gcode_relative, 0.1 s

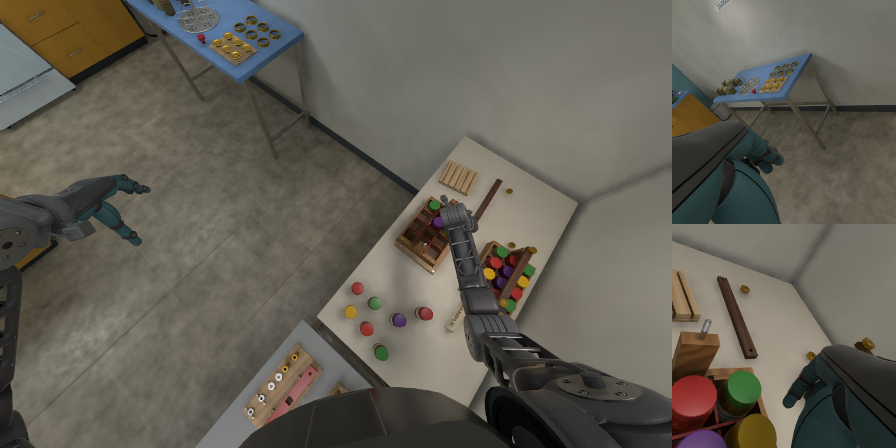R 413 -538 921, -1 -1 -100, -9 -100 1, 39, tips 15 10 124, 15 83 126, 6 44 74, -10 40 65. L 461 363 1350, 0 0 -100, -100 0 0, 96, tips 15 12 123, 21 -106 124, 4 -106 125, -13 -107 122. Base. Camera 213 -10 1782, 33 -6 -94, -18 -98 0

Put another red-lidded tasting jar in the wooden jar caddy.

T1 G91 G1 X-17.3 Y12.2 Z4.6 A0.0 B0.0 C0.0 S38.4
